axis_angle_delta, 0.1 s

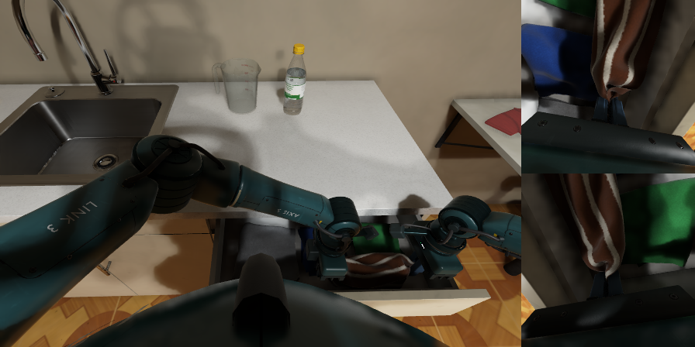R 333 -356 816, -7 3 -100, 100 1 -7, 4. L 330 -143 816, -7 -1 -100, -100 1 7, 4. Base. Head 0 48. Camera 108 0 1404, 67 0 -74, 0 -100 0

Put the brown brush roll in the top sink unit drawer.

right position: -0.1 0.0 -0.4; gripper: 0.5
left position: -0.1 0.0 -0.5; gripper: 0.5
base: 0.0 0.0 0.0
head: 0.0 -0.1
